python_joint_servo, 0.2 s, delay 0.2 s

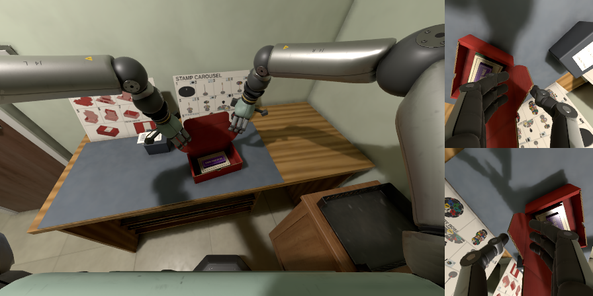R joints 114 18 -120 78 -53 26 -18, 666 -59 175, 14 26 -96, -99 11 -12, 35, tips 0 -27 145, 23 26 147, 0 26 147, -23 26 147. L joints 118 41 -115 111 -65 4 26, 575 180 175, 29 -10 -95, 67 74 12, 36, tips 0 28 145, 23 -26 146, 0 -26 146, -23 -26 146. Torso joints 737. Base. Head 0 48. Camera 136 1 612, 67 0 -75, 0 -100 0
right.servo_j([1.991, 0.312, -2.100, 1.356, -0.933, 0.461, -0.312])
right.gripper.move(0.035)
right.move_thumb(0.000, -0.027, 0.145)
right.move_index(0.023, 0.026, 0.147)
right.move_middle(0.000, 0.026, 0.147)
right.move_ring(-0.023, 0.026, 0.147)
left.servo_j([2.057, 0.719, -2.001, 1.936, -1.140, 0.064, 0.457])
left.gripper.move(0.036)
left.move_thumb(0.000, 0.028, 0.145)
left.move_index(0.023, -0.026, 0.146)
left.move_middle(0.000, -0.026, 0.146)
left.move_ring(-0.023, -0.026, 0.146)
torso.move(0.737)
base.move(0.000, 0.000, 0.000)
head.move(0.000, 0.838)

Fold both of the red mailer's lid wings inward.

right.servo_j([1.938, 0.344, -1.969, 1.403, -1.046, 0.345, 0.205])
right.gripper.move(0.036)
right.move_thumb(0.000, -0.028, 0.145)
right.move_index(0.023, 0.026, 0.146)
right.move_middle(0.000, 0.026, 0.146)
right.move_ring(-0.023, 0.026, 0.146)
left.servo_j([2.028, 0.683, -1.951, 1.944, -1.192, 0.036, 1.027])
left.move_index(0.023, -0.025, 0.147)
